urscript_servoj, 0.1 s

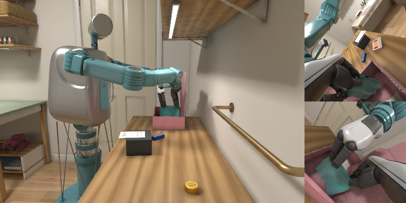R joints 85 18 -78 73 93 -56 -45, 576 10 145, 19 3 -98, 0 100 3, 0, tips 15 38 126, 22 52 126, 4 50 126. L joints 84 31 -81 101 83 -54 -27, 495 11 145, 19 -3 -98, -1 100 -3, 0, tips 15 -36 125, 22 -52 126, 4 -51 127. Torso joints 260. Base. Camera 497 -1094 378, -6 98 -19, 100 6 0
servoj([1.4819, 0.3173, -1.3623, 1.2819, 1.6148, -0.9824, -0.7914]) # right
rq_move(255) # right
set_thumb([0.015, 0.038, 0.126]) # right
set_index([0.022, 0.052, 0.126]) # right
set_middle([0.004, 0.050, 0.126]) # right
servoj([1.4590, 0.5370, -1.4133, 1.7582, 1.4430, -0.9341, -0.4629]) # left
rq_move(254) # left
set_thumb([0.015, -0.036, 0.125]) # left
set_index([0.022, -0.052, 0.126]) # left
set_middle([0.004, -0.051, 0.127]) # left
set_torso([0.260])
set_base([0.000, 0.000, 0.0000])

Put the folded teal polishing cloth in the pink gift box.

servoj([1.4748, 0.2848, -1.4046, 1.2479, 1.6185, -0.9350, -0.7989]) # right
set_thumb([0.015, 0.048, 0.123]) # right
set_index([0.021, 0.045, 0.124]) # right
set_middle([0.004, 0.047, 0.125]) # right
servoj([1.4251, 0.5681, -1.4215, 1.7623, 1.4342, -0.9084, -0.4976]) # left
rq_move(255) # left
set_thumb([0.016, -0.049, 0.122]) # left
set_index([0.020, -0.043, 0.124]) # left
set_middle([0.005, -0.044, 0.124]) # left
set_base([0.000, 0.000, 0.0001])
